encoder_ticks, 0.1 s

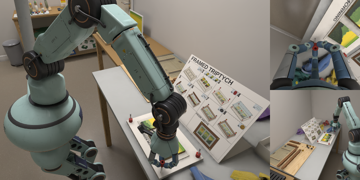R joints 58 40 93 9 43 -65, 267 -468 883, 0 0 -100, 100 0 0, 12, tips 0 -13 146, 12 7 147, -13 8 146. Torso joints 275. Base. Camera 22 -776 1478, 34 73 -59, 91 -42 -1
2711,2506,3103,2156,2543,1310,12,0,-13,146,12,7,147,-13,8,146,275,0,0,2048

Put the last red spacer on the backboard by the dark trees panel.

2710,2517,3103,2158,2530,1308,0,0,-8,144,4,4,143,-4,3,141,275,0,0,2048
